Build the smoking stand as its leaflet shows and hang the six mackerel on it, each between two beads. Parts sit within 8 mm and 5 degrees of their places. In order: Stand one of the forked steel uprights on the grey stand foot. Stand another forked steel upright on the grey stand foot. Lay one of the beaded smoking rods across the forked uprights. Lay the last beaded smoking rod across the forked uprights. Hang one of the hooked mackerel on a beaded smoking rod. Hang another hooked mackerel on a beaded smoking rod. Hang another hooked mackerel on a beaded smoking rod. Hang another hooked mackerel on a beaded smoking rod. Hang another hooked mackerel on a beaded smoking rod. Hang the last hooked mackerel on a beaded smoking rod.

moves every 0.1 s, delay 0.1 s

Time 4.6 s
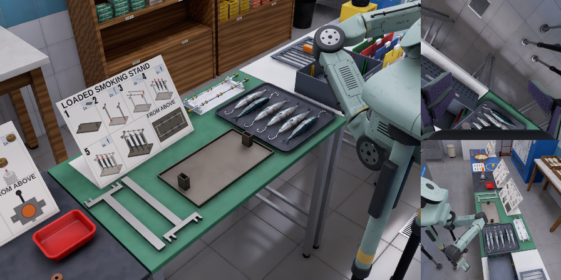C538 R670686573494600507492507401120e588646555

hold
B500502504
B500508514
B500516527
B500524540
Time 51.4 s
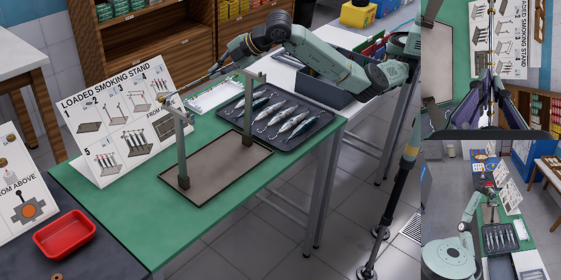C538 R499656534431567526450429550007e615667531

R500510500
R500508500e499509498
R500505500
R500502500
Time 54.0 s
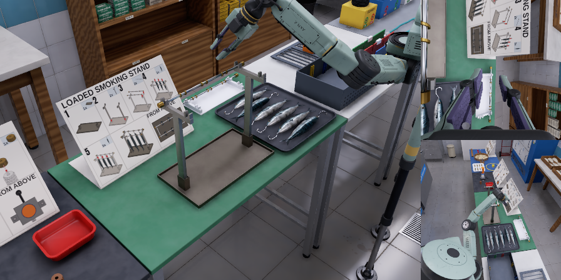C538 R503657573442580515440445559030e609660539

R499538550495501494500
R499538549495501494500
R500538547495501494500e480510522
R500539548495500495500
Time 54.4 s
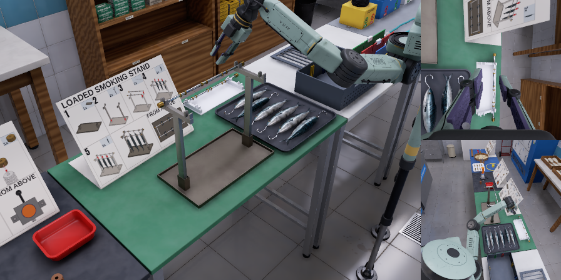C538 R503672592449585510436455563030e601662547

R501540547495500495500
R502540547494501494500
R502540545494501495500
R502540544495500495500
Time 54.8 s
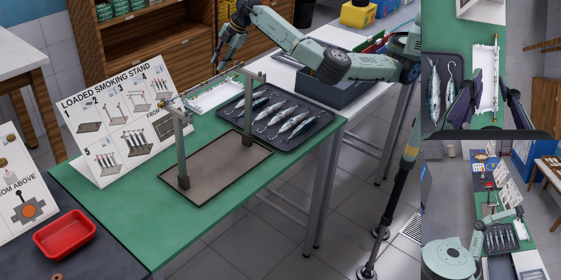C538 R503689613456590503433466566030e593666558

R505541544495500496500
R508542543495500497500
R507538533496500498500
R500530516498500499500
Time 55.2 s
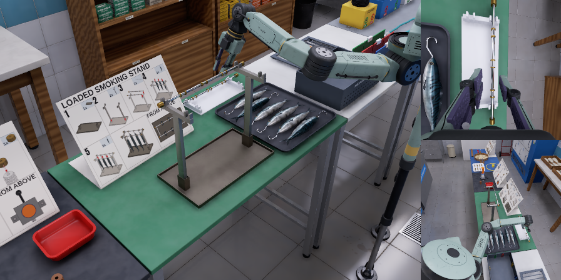C538 R505710635463593494431477569030e586671572

R497521505
R498510501
R500501500500500500500
hold
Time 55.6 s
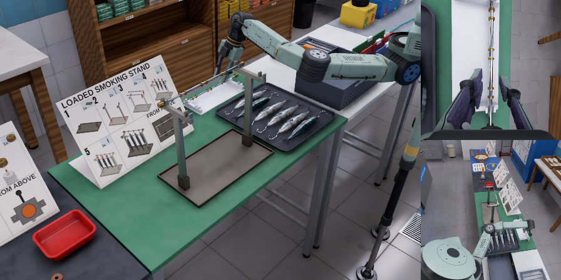C538 R505719639464593492431479569030e584675576

hold
hold
R498506499
R495512499
R493519498500501500500
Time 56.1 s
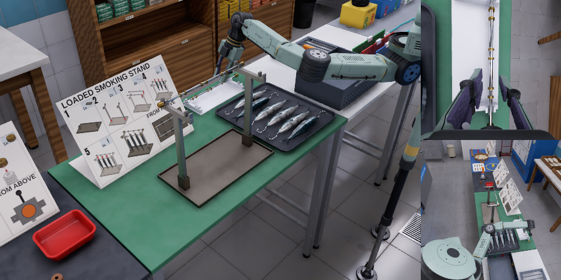C538 R504720639464593492431480569030e584675576

R492521498
R494518498
R496511500
R497505500
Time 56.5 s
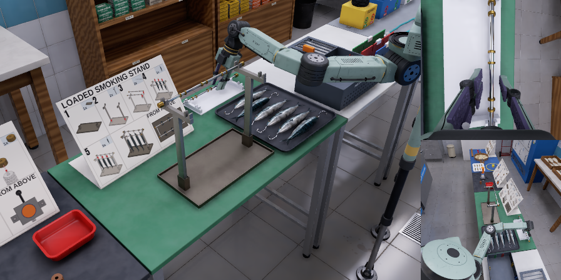C538 R501728638464593492432480570030e583679576

R498503500500500500470e500505500
hold
hold
hold
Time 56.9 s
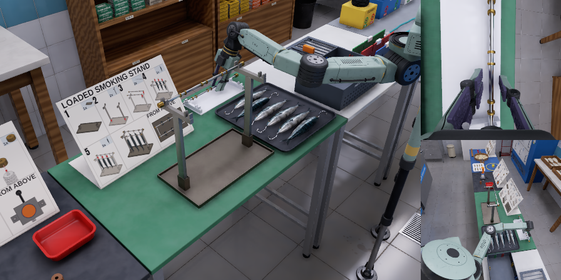C538 R501729638465593492432480570027e583681577

hold
hold
hold
hold
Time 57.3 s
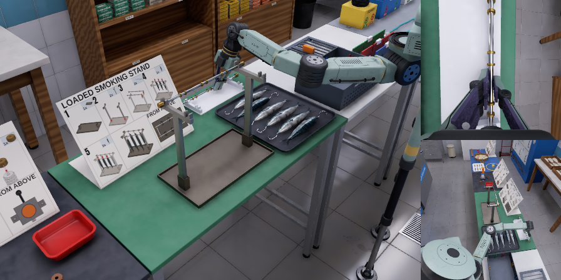C538 R501729638464593492432480570007e583681577

hold
hold
R500492500
R501484499
R504472495
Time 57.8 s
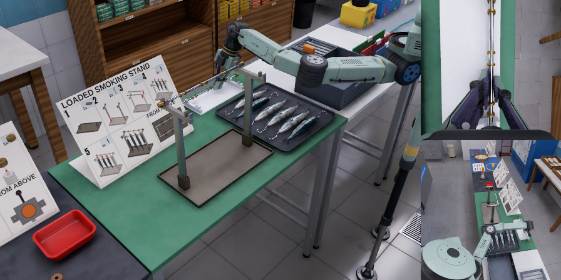C538 R501727638465593492432480570007e583681577

R508463489
R514456479501500500500
R519452470
R520450465501501501500
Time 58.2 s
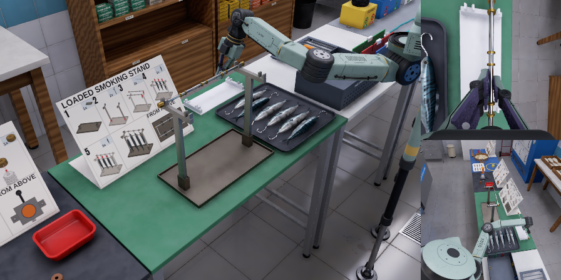C538 R505711632464593493432479570007e586673572

R518450463501500501500e518480470
R516451461502500501500e519483471
R513451460502499502500e520484473
R511451458503499503500e521483475
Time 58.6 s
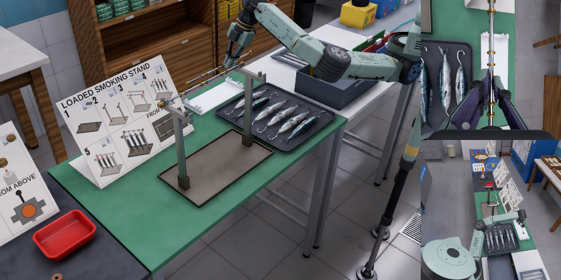C538 R513690616462592496433475570007e594664558

R509452458503499503500
R507453454503499504500
R506454453504499504500
R504457451504498504500
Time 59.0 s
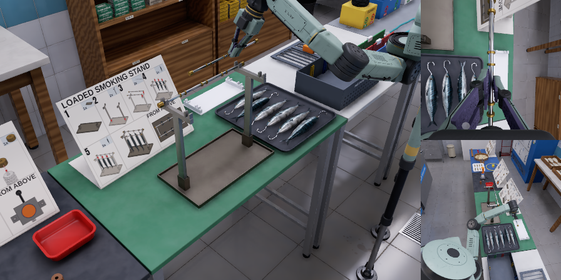C538 R517669597457590501433468567007e603658547

R503460450504498505500
R502465448504499505500
R502467444504499505500
R501473443504499505500
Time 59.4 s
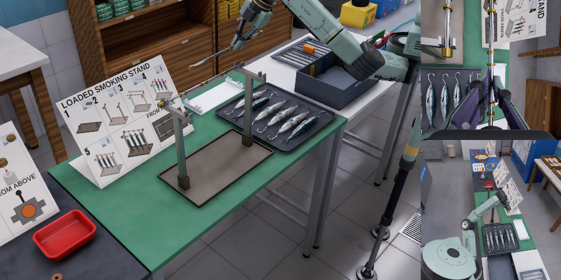C538 R518654577452588506434460564007e612653540

R499479441504499505500
R498486439504499505500
R498493439503500505500
R498500438503500505500
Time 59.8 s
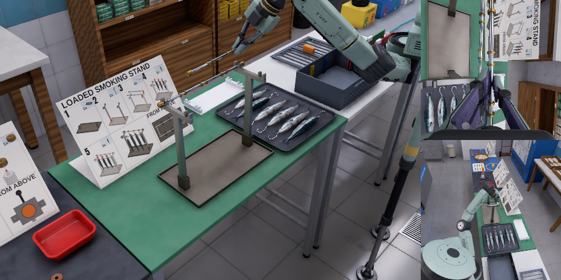C538 R518644548446583512437450560007e618653534

R498506437503500505500
R497513445502501504500
R498518453502500503500
R498519469501500502500
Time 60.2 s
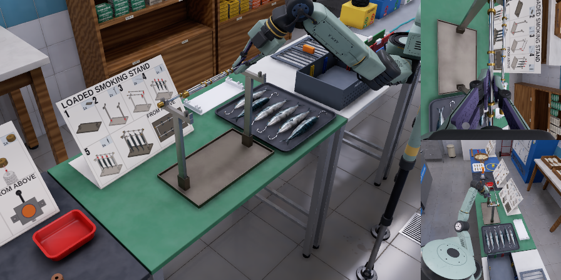C538 R517648523441579517442444559007e621656530

R499517485
R500510496
hold
hold
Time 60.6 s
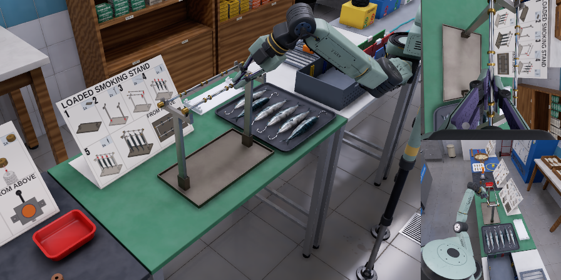C538 R517654516440578517442443558007e622661527

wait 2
R500500500
R500501500
R500503500
R499506501
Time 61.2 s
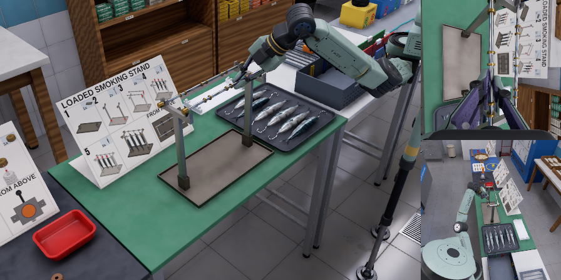C538 R517654516440578517442443558007e622661527

R499509501
R499510501500500501500
R500511500
R501509499
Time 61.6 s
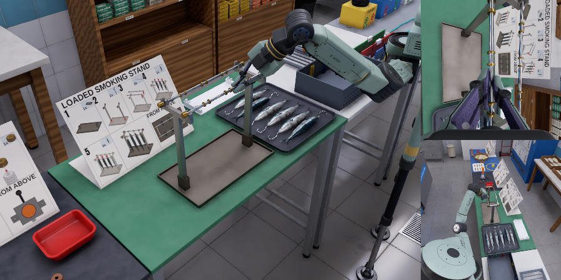C538 R516659517439578517443443558007e623664525

R501506499
R500504500
hold
hold
